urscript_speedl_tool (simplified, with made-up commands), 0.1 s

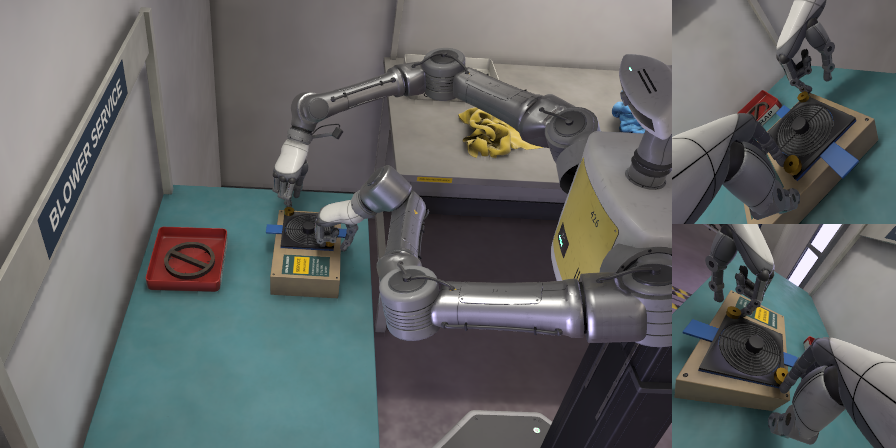R -43 1071 1331, 0 100 0, -40 0 -92, 17, tips 15 26 134, 16 71 134, 7 47 80, -11 43 71. L 61 1071 1171, 0 100 0, 98 0 -22, 19, tips 15 -27 134, 16 -77 136, 7 -47 80, -11 -44 71. Base. Camera 1162, 4 65 76, 100 -6 0

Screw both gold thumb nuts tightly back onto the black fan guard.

right: speedl(in_tool([0.059, 0.013, 0.001, 0.00, 0.00, 0.00]), a=5)
right: rq_move(211)
right: set_thumb([0.000, 0.000, 0.000])
right: set_index([0.000, 0.000, 0.000])
right: set_middle([0.000, 0.000, 0.000])
right: set_ring([0.000, 0.000, 0.000])
left: speedl(in_tool([0.047, 0.000, -0.001, 0.00, 0.00, 0.00]), a=5)
left: rq_move(211)
left: set_thumb([0.000, 0.000, 0.000])
left: set_index([0.000, 0.000, 0.000])
left: set_middle([0.000, 0.000, 0.000])
left: set_ring([0.000, 0.000, 0.000])
set_base([0.000, 0.000, 0.00])
